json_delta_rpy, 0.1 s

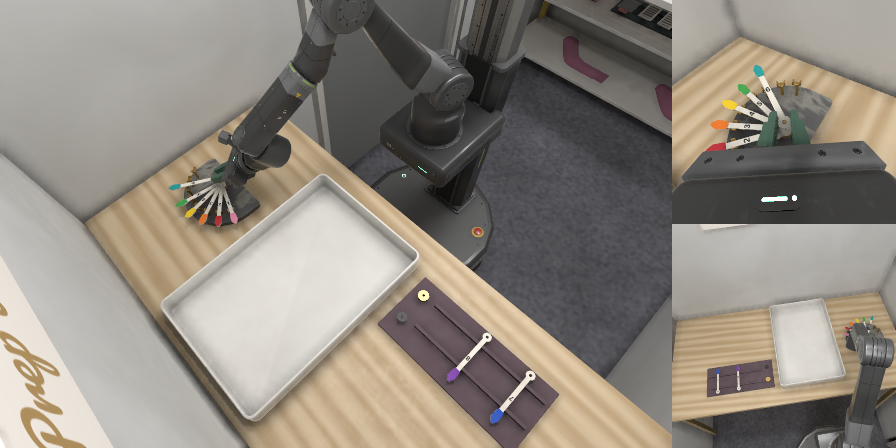R 634 -282 904, 49 -64 -60, -79 -61 0, 17. Base. Camera 834 492 1864, -29 -39 -87, -73 68 -7

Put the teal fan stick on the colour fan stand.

{"arm": {"position": {"x": -0.1, "y": 0.2, "z": -2.3}, "grip": 0.00}}
